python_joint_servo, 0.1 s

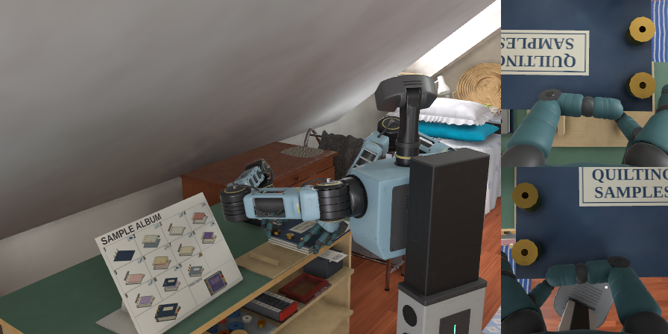R joints 109 -9 -105 117 -109 72 17, 297 133 89, 42 19 -89, 41 -91 0, 55, tips 18 -92 115, 19 -21 85, -19 38 131, -19 -38 130. L joints 78 47 -80 90 -72 101 160, 428 193 90, -42 -19 -89, -42 91 0, 55, tips 18 92 115, 19 21 85, -19 -38 131, -19 38 131. Torso joints 635. Base. Camera -1109 1019 850, 87 -40 -29, -43 -90 -3
right.servo_j([1.902, -0.157, -1.826, 2.039, -1.902, 1.258, 0.303])
right.gripper.move(0.055)
right.move_thumb(0.018, -0.092, 0.115)
right.move_index(0.019, -0.021, 0.085)
right.move_middle(-0.019, 0.038, 0.131)
right.move_ring(-0.019, -0.038, 0.130)
left.servo_j([1.368, 0.820, -1.404, 1.572, -1.263, 1.766, 2.795])
left.gripper.move(0.055)
left.move_thumb(0.018, 0.092, 0.115)
left.move_index(0.019, 0.021, 0.085)
left.move_middle(-0.019, -0.038, 0.131)
left.move_ring(-0.019, 0.038, 0.131)
torso.move(0.635)
base.move(0.000, 0.000, 0.000)

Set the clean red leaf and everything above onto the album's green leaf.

right.servo_j([1.903, -0.161, -1.829, 2.028, -1.912, 1.259, 0.301])
right.gripper.move(0.054)
right.move_index(0.019, -0.022, 0.085)
right.move_ring(-0.019, -0.038, 0.131)
left.servo_j([1.364, 0.824, -1.404, 1.582, -1.255, 1.767, 2.795])
base.move(0.021, -0.051, 0.002)
